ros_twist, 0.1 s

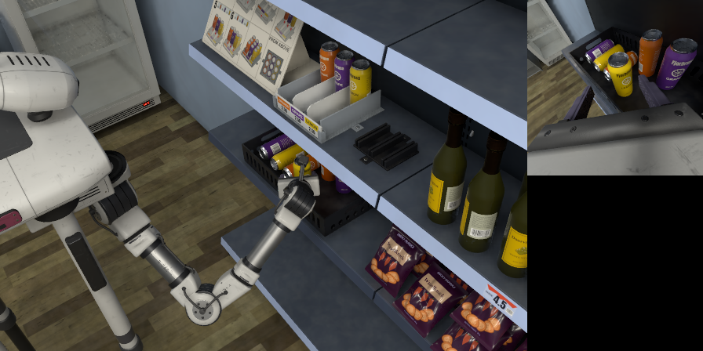R 737 -107 139, 49 75 -45, 84 -55 1, 80. Base. Camera 90 -1113 1259, 35 65 -68, 83 -55 -11

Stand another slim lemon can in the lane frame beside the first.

twist: {linear: {x: 0.073, y: 0.052, z: -0.046}, angular: {x: -0.05, y: 0.07, z: 0.05}}
gripper: {position: 0.080}
cmd_vel: {linear: {x: 0.000, y: 0.000}, angular: {z: 0.00}}
